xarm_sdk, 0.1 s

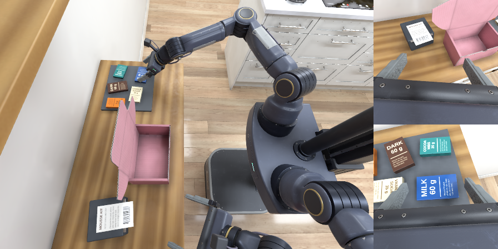R 661 -406 915, 70 -9 -71, -13 -99 0, 110. L 476 242 1070, 76 -31 -58, -38 -93 0, 110. Base. Camera 502 222 1614, -7 -43 -90, -100 1 7
right.set_servo_cartesian([660.6, -405.7, 914.7, -179.7, -44.5, -7.7])
right.set_gripper_position(850)
left.set_servo_cartesian([475.7, 242.0, 1069.6, -179.8, -54.8, -22.3])
left.set_gripper_position(850)
base.move(0.0, 0.0, 0.0)

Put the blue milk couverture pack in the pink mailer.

right.set_servo_cartesian([672.2, -407.9, 895.3, -179.8, -44.5, -8.1])
left.set_servo_cartesian([475.4, 242.1, 1069.6, -179.8, -54.9, -22.3])
base.move(-0.1, -0.2, 0.0)
